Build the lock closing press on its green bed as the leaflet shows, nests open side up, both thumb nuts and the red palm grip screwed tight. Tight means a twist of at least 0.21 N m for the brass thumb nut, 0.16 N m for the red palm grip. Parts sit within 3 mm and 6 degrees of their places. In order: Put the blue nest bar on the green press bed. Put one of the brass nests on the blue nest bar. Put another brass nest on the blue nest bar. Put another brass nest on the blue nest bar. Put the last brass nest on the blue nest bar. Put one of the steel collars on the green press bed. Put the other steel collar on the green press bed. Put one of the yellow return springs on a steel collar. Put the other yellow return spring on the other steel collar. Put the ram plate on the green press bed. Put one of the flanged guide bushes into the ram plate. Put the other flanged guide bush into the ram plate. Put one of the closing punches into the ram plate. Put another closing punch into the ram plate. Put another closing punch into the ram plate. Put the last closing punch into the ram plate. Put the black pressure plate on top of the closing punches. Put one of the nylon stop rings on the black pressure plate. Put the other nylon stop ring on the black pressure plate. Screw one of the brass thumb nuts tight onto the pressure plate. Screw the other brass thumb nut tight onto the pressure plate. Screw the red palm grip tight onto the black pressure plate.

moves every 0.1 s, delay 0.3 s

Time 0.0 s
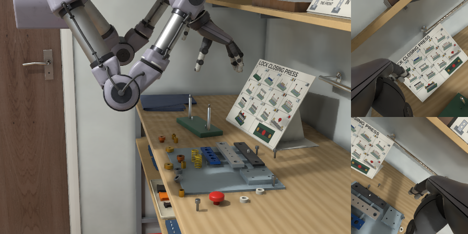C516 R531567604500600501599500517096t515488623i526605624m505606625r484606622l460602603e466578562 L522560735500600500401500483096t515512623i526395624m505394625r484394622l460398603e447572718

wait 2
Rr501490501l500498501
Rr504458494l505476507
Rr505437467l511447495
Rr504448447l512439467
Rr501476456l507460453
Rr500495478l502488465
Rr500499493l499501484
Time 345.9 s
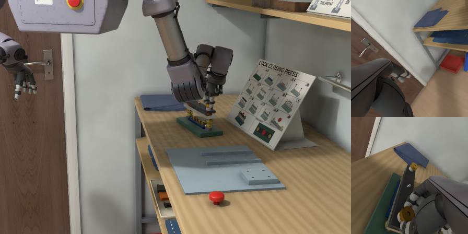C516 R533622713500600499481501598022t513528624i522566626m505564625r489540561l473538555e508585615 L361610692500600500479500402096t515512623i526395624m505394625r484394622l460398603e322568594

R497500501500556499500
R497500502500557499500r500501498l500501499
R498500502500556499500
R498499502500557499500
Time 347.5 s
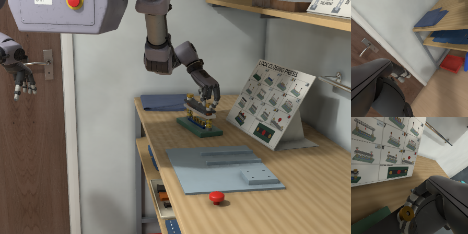C516 R533622713501600499577499436022t515528624i522566626m505563625r488542556l472540552e487569652 L360610692500600500479500402096t515512623i526395624m505394625r484394622l460398603e322568594

R500500501500456501500t500499500
R499502499500448500500t500497500i500502500m500502500
R499501499500445500500t500496500i500504500m500506499r500499503l500499502
R499501500500444501500m500506499r500499505l500499504
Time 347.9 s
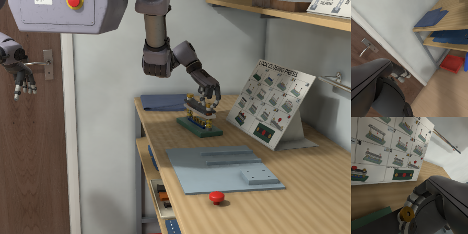C516 R533621713500600500589500454026t515526624i522568626m505566626r488542556l472540552e485573647 L360610693500600500479500402096t515512623i526395624m505394625r484394622l460398603e322568594

R500501499501446501500t500499500m500504499r500500507l500499505
R501501499501445501500i500500499m500501500r500499506l500499505
R501500499501446500500m500499500r500499505l500499504
R500500500501446501500
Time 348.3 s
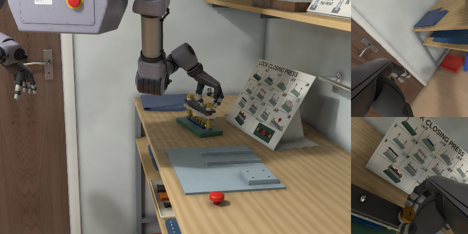C516 R532622713500600499595501530033t515523624i523571626m505571625r488541558l473539553e482583629 L360610692500600500479500402096t515512623i526395624m505394625r484394622l460398603e322568594

R500501500500446501500r500500502
R501501500500446501500
R501500500500444502500
R501500500499444502500
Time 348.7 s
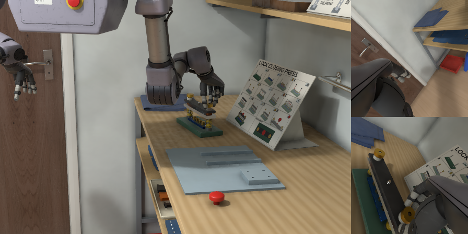C516 R533622713501600499545500590033t515523624i523571625m505572625r489540565l473538559e493587617 L360610692500600500479500402096t515512623i526395624m505394625r484394622l460398603e322568594

R501500500499445502500
R501500500499445503500
R502499500499446503500m500499500
R501499500499445502500t500504500i500496500m500496500
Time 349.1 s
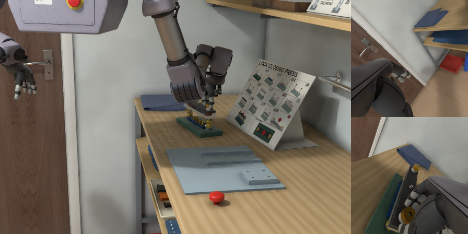C516 R533622713502600500467501594033t515523624i523571625m505572625r489540566l473538559e512583617 L360610692500600500479500402096t515512623i526395624m505394625r484394622l460398603e322568594

R500499500499448502500m500496500
R499498500499465502500m500496500
R499498499498485501500t500503500i500496500m500496500
R499500498498496500500t500498500m500496500
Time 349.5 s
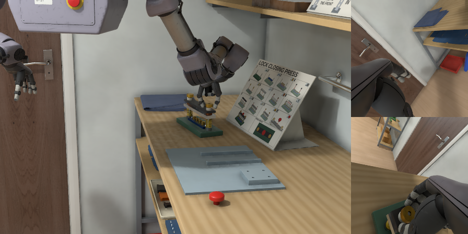C516 R534622713502600501409501542032t515524624i523571625m505570625r489540566l473538559e519572634 L360610692500600500479500402096t515512623i526395624m505394625r484394622l460398603e322569594

R500500499499499500500i500501500m500496500
Rt501507498i500498499m500498499
Rt502521494i499492497m500492496r500500498l500500498
Rt503531490i499486496m500487494r500500497
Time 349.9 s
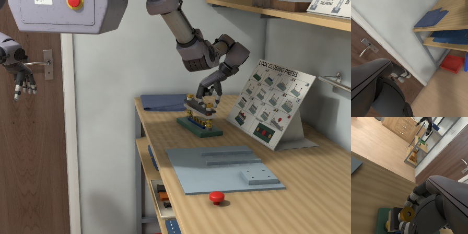C516 R533622713500600500401500511025t514526624i522567625m505566625r489540566l473538559e518565645 L360610692500600500479500402096t515512623i526395624m505394625r484394622l460398603e322569594

Rt503523493i499489497m500489495l500500497
R499500500500501500500t504527490i499486496m500487494r500500497
R499499500500506500500m500486494r500500497l500500498
R499499500500511500500t504529489i499485495m500485494l500500498
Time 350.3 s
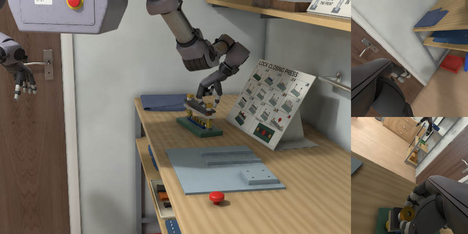C516 R533622713500600500401500510022t514528623i522566624m505565625r489540564l473538558e518565645 L360610692500600500479500402096t515512623i526395624m505394625r484394622l460398603e322568594

R499499500500518500500t505532487i499483495m500484493r500500497l500500498
R499499500500525500500t506533487l500501498
R499499500500527500500r500501497l500501498
R499499500501527500500t507533486l500501498
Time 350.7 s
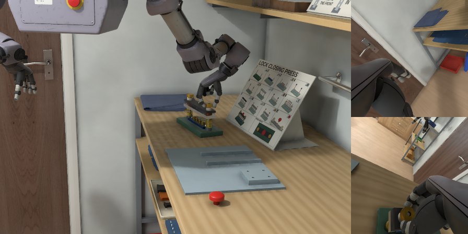C516 R533622713501600500401501516021t514528624i522566625m505565625r489540561l473538555e519567643 L360610692500600500479500402096t515512623i526395624m505394625r484394622l460398603e322568594

R499499500501528500500
R499499500501527500500r500501499l500501499
R499499500500527500500
R499499500500528500500
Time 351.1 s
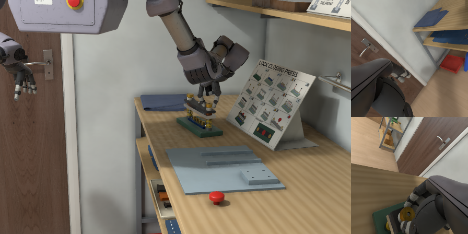C516 R533622713501600499415501553021t513528624i522565625m505564625r488541558l473539553e520574631 L360610692500600500479500402096t515512623i526395624m505394625r484394622l460398603e322568594

R499499500501528500500t508533486r500501499l500501499
R499499500501527500500
R499499500500528500500
R498499500500527499500
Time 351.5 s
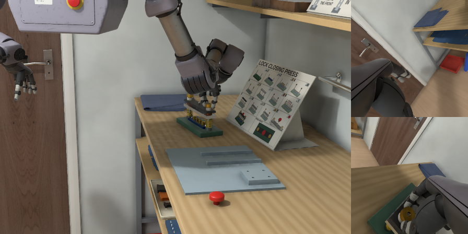C516 R533622713500600499443501582021t512528624i522565625m505564625r488542557l472539552e517579621 L360610692500600500479500402096t515512623i526395624m505394625r484394622l460398603e322568594

R498499500500520499500
R498499500500513500500
R499499500500510500500
R499499500500510499500t510533486
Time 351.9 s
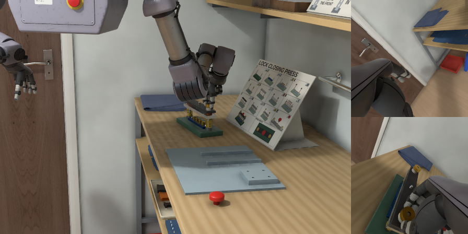C516 R533622713500600499479501598021t512529624i522565625m505565625r488543556l472540551e510584616 L360610692500600500479500402096t515512623i526395624m505394625r484394622l460398603e322568594

R498499500500510499500
R498499501500511500500
R498499501500517500500
R498499500500522500500
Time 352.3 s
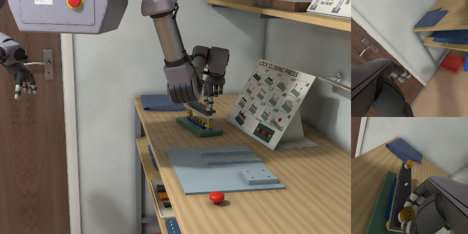C516 R533622713500600499495501600021t512529624i522565625m505565625r488543556l472540551e506585615 L360610692500600500479500402096t515512623i526395624m505394625r484394622l460398603e322568594

R498499500500519500500
R498499501500513499500
R498499501500511499500
R498499501500510500500
